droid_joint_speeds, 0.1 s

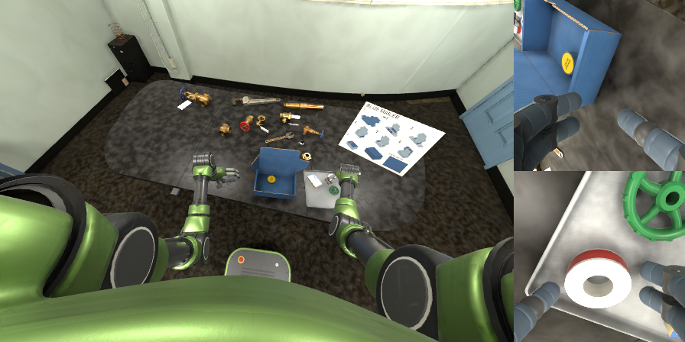R joints 18 21 55 -16 -35 -134, 642 -387 776, 20 17 -97, -66 75 0, 66, tips 0 -42 145, 12 41 147, -12 41 147. L joints 9 2 96 6 -96 -79, 512 180 877, 25 -68 -69, -24 65 -72, 30, tips 0 24 146, 12 -23 147, -12 -24 147. Torso joints 706. Base. Camera 100 8 1695, 50 6 -87, 13 -99 0

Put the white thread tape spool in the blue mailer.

[0.00, 0.00, 0.00, 0.00, 0.00, 0.00, 0.56, 0.000, 0.000, 0.000, 0.000, 0.000, 0.000, 0.000, 0.000, 0.000, 0.00, 0.00, 0.00, 0.00, 0.00, 0.00, 0.76, 0.000, 0.000, 0.000, 0.000, 0.000, 0.000, 0.000, 0.000, 0.000, 0.000, 0.000, 0.000, 0.00]
